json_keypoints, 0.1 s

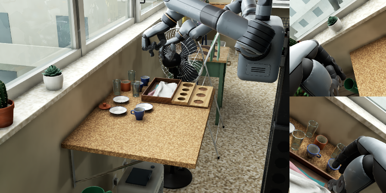R 555 -349 195, 7 12 -99, 100 5 8, 23, tips 17 27 124, 25 67 125, 6 66 125, -14 67 121. L 459 313 409, 1 0 -100, -96 -27 0, 0, tips 23 -44 81, 23 -47 124, 6 -44 75, -13 -40 67. Base. Camera 91 1618 794, 27 -88 -39, -96 -29 0
{"right": {"points": [546.1, -363.3, 314.2, 533.3, -349.7, 193.7, 576.3, -347.6, 197.1], "thumb": [16.9, 26.9, 123.7], "index": [25.3, 66.9, 124.8], "middle": [5.6, 66.3, 124.7], "ring": [-14.3, 66.6, 120.7]}, "left": {"points": [458.1, 313.6, 529.4, 449.1, 310.5, 409.4, 468.4, 315.9, 409.5], "thumb": [23.1, -43.9, 80.7], "index": [23.5, -47.1, 123.8], "middle": [5.6, -44.1, 75.1], "ring": [-13.1, -40.3, 67.2]}, "base": [0.0, 0.0, 0.000]}

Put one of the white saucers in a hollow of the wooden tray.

{"right": {"points": [546.3, -362.7, 314.4, 533.6, -349.1, 193.9, 576.5, -346.9, 197.4], "thumb": [16.9, 26.8, 123.6], "index": [25.5, 66.9, 124.9], "middle": [5.6, 66.8, 124.3], "ring": [-14.6, 66.6, 120.6]}, "left": {"points": [457.7, 313.6, 529.9, 448.8, 310.5, 409.8, 468.1, 315.9, 409.9], "thumb": [23.1, -44.1, 80.8], "index": [23.5, -46.7, 124.0], "middle": [5.6, -44.0, 75.8], "ring": [-12.8, -39.8, 68.0]}}
